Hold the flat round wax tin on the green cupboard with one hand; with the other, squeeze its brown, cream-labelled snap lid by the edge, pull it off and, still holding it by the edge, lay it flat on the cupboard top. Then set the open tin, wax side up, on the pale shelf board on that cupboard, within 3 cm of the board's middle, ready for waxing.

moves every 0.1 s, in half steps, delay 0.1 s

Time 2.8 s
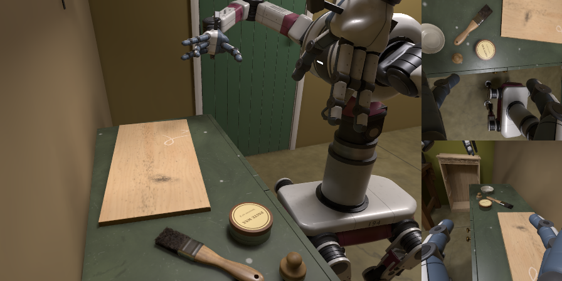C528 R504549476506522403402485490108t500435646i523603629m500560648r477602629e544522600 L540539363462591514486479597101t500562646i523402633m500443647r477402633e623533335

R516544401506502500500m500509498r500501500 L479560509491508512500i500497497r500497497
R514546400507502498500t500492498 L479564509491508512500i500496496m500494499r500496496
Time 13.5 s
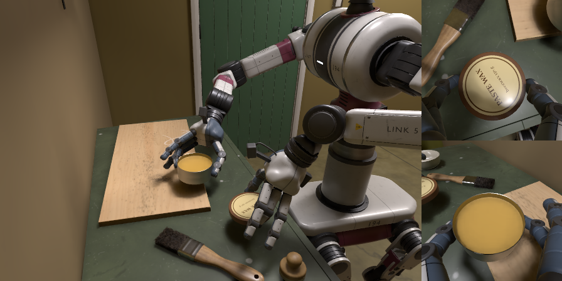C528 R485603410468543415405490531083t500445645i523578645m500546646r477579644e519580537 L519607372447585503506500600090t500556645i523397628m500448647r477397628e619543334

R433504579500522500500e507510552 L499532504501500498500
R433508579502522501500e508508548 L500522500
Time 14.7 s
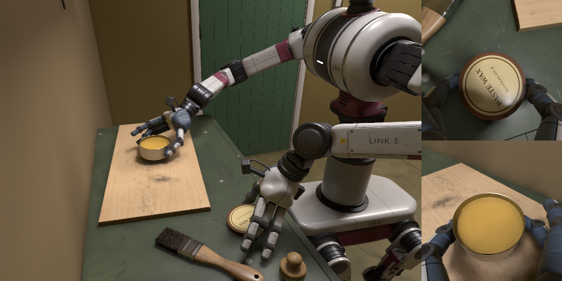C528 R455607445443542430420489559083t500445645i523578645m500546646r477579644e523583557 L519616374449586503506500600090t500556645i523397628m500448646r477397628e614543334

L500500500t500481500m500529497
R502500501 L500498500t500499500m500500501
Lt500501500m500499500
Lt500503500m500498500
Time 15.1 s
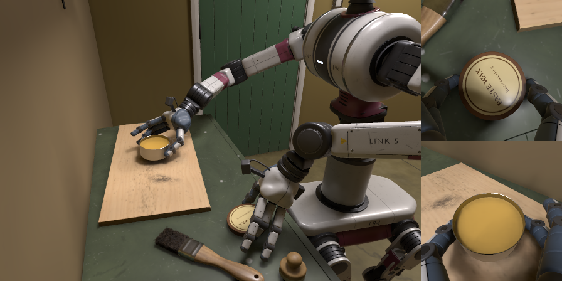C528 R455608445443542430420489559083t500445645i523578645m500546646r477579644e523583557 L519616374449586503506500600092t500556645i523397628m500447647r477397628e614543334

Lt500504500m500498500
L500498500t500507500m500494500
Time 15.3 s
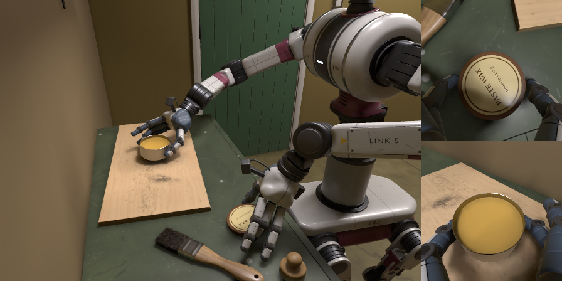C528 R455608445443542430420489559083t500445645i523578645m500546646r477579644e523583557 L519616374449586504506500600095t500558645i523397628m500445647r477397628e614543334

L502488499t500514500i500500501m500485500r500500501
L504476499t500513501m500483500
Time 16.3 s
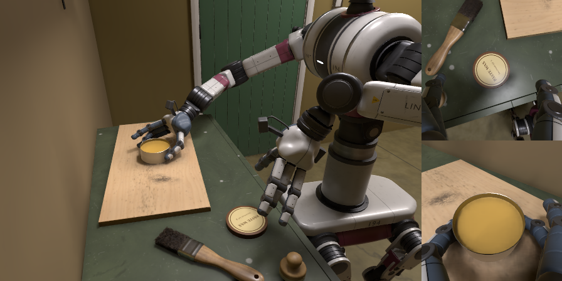C528 R455611445443542430420489559083t500445645i523578645m500546646r477579644e524584557 L526591373448586504506500600126t500575645i523397629m500426647r477397629e626544334

R502508501 L504486499
hold
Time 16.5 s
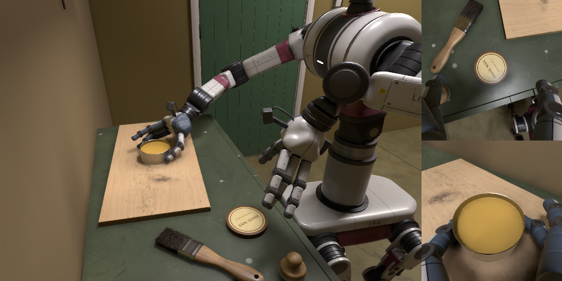C528 R455611445443542429420488559083t500445645i523578645m500546646r477580644e524585557 L527588373448586504506500600126t500575645i523397629m500426647r477397629e627545334

L500500500
hold
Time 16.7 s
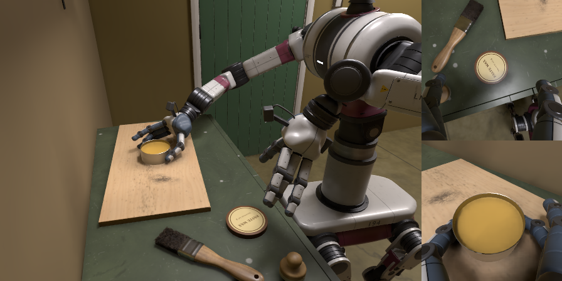C528 R455611445443541429420489558083t500445645i523578645m500546646r477580644e524586557 L528587373449586504506500600126t500576645i523397629m500426647r477397629e627545334

Rt500529498m500459491r500498501
Rt500510500m500485499r500499500
R498506499t500499500m500501500r500499500
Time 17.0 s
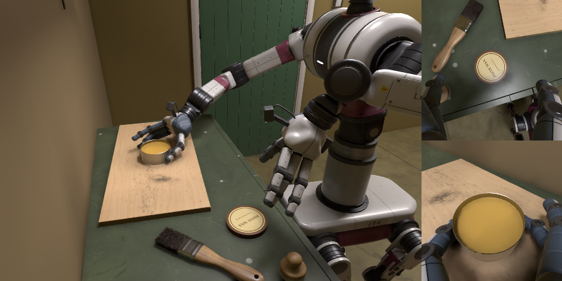C528 R455611445443541429420489558083t500445645i523578645m500546647r477580644e524586557 L528587373449586504506500600126t500576645i523397629m500426647r477397629e627545334

Rt500498500m500502500r500500501
R499504502t500497500m500502500r500500501
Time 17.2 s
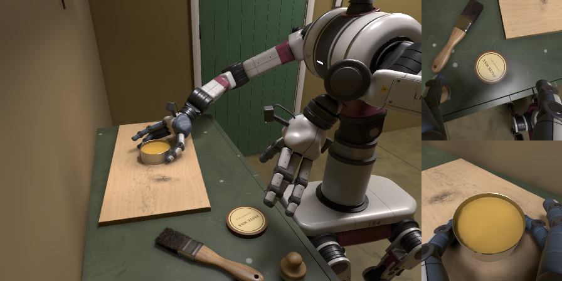C528 R455612444443542429420489558087t500444645i523578645m500548646r477580643e524586556 L528587373449586504506500600126t500576645i523397629m500426647r477397629e627545334

Rt500496500m500503500
Rt500487500i500512494m500517500r500506497
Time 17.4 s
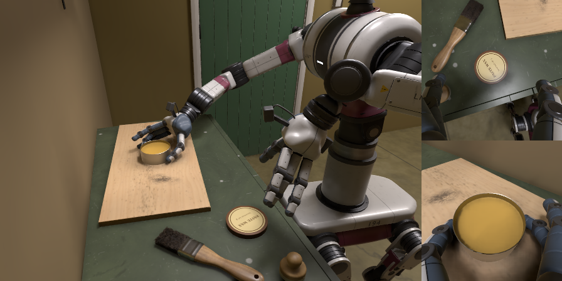C528 R455612445442542430420488558090t500442645i523578645m500549647r477581644e524586556 L528587373449586504506500600126t500576645i523397629m500426647r477397629e627545334

Rt500487502i500514492m500524500r500516489
R499502502t500490501i500517489m500521499r500518488
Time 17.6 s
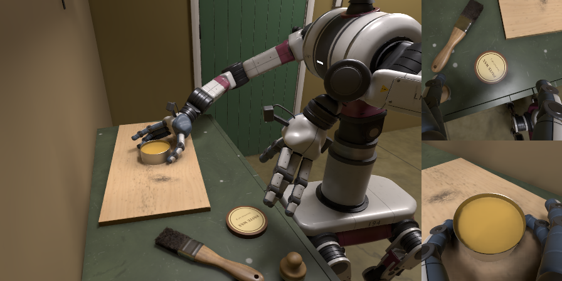C528 R455612445442542430420488558105t500435645i523584643m500558647r477583643e524586556 L528587373449586504506500600126t500576645i523397629m500426647r477397629e627545334

R501494502t500493500i500514490m500511499r500517488
R505482505t500492498i500511492m500503500r500510492
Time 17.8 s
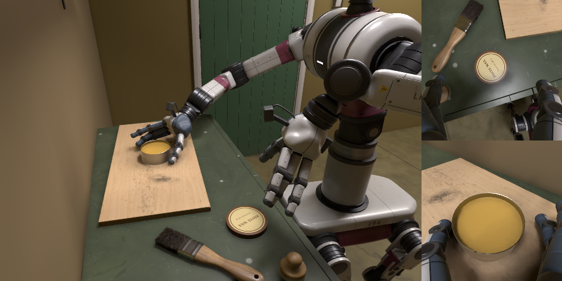C528 R455612445443542430420489559125t500430646i523593637m500573646r477596635e524586557 L528587373449586504506500600126t500576645i523397629m500426647r477397629e627545334

R510464511t500494498i500507495r500504496
R516452519t500498499i500503497r500502498
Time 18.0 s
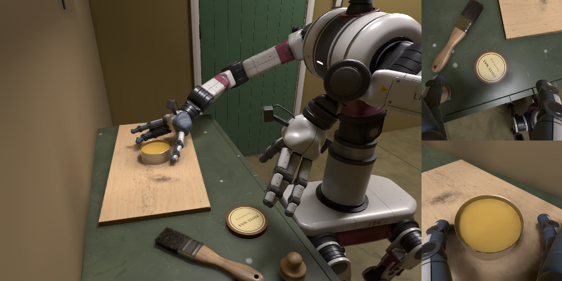C528 R456609446443542430420489559126t500425645i523601631m500574646r477601631e524585558 L528587373449586504506499600126t500576645i523397629m500426647r477397629e627545334

R525444530
R531442539i500502498e506478547
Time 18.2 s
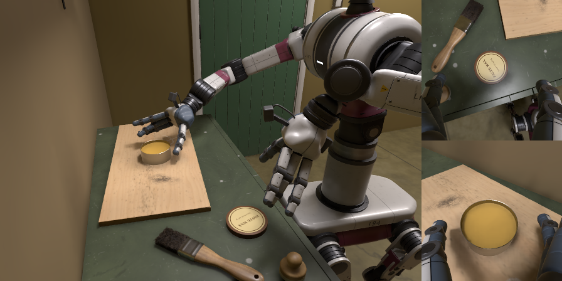C528 R458603448442542430420488559126t500424645i523600631m500574647r477600632e524583560 L528587373449586504506499600126t500576645i523397629m500426647r477397629e627545334

R529448539
R527458532
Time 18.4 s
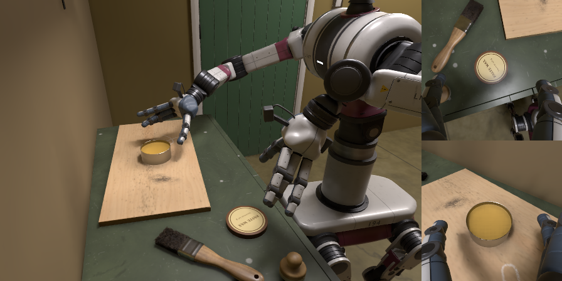C528 R461597452442542430420488559126t500425645i523599632m500574647r477601631e524580565 L528587373449586504506499600126t500576645i523397629m500426647r477397629e627545334

R519470522
R512480516
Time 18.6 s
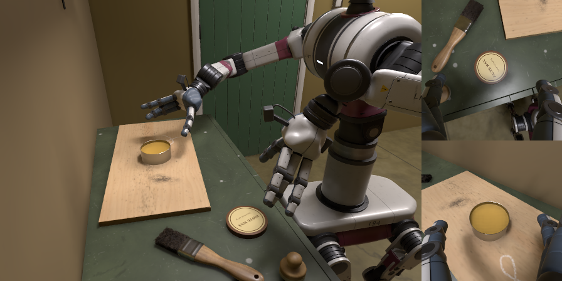C528 R464593456442542430420489559126t500425645i523600631m500574647r477601631e525578570 L528587373449586504506499600126t500576645i523397629m500426647r477397629e627545334

R504490507i500503497
hold
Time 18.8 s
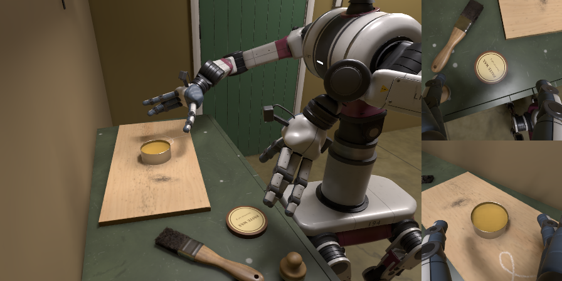C528 R465591457443542430420488559126t500425645i523600631m500574647r477601631e525577572 L528587373449586504506499600126t500576645i523397629m500426647r477397629e627545334

hold
hold
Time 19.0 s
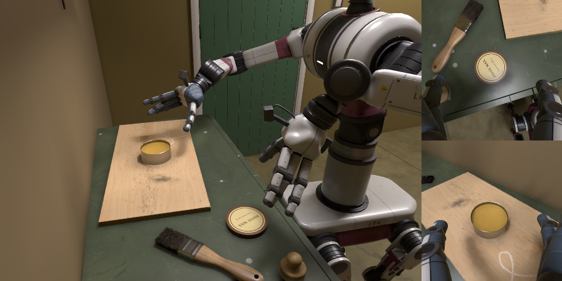C528 R465591457443542430420489559126t500425645i523600631m500574647r477601631e525576572 L528587373449586504506500600126t500576645i523397629m500426647r477397629e627545334

R502500501
hold
hold
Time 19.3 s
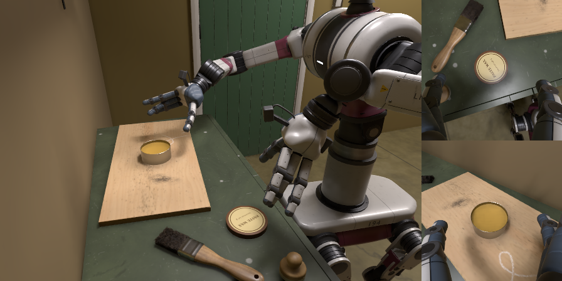C528 R465591457443542430420489559126t500425645i523600631m500574647r477601631e525576572 L528587373449586504506500600126t500576645i523397629m500426647r477397629e627545334

hold
hold
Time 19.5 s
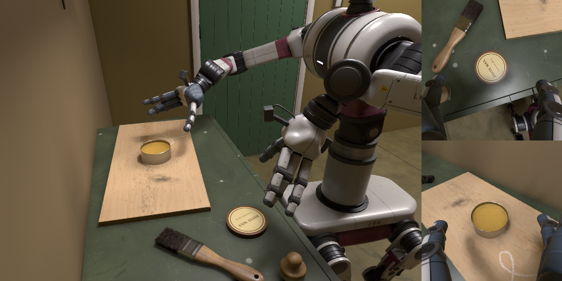C528 R465591457443542430420489559126t500425645i523600631m500574647r477601631e525576572 L528587373449586504506500600126t500576645i523397629m500426647r477397629e627545334

hold
hold
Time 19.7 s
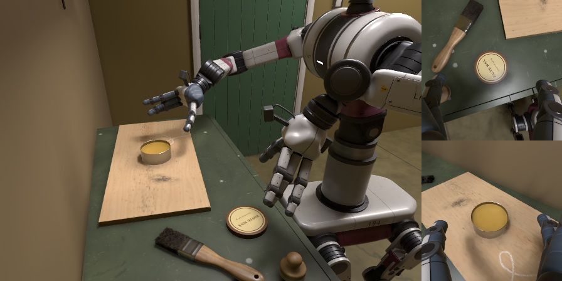C528 R465591457443542430420489559126t500425645i523600631m500574647r477601631e525576572 L528587373449586504506500600126t500576645i523397629m500426647r477397629e627545334

hold
hold
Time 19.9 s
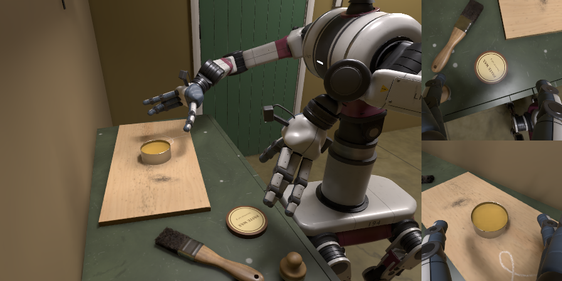C528 R465591457443542430420489559126t500425645i523600631m500574647r477601631e525576572 L528587373449586504506500600126t500576645i523397629m500426647r477397629e627545334

hold
hold
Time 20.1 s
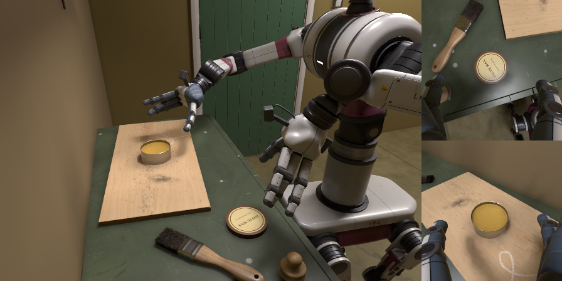C528 R465591457443542430420489559126t500425645i523600631m500574647r477601631e525576572 L528587373449586504506500600126t500576645i523397629m500426647r477397629e627545334

done
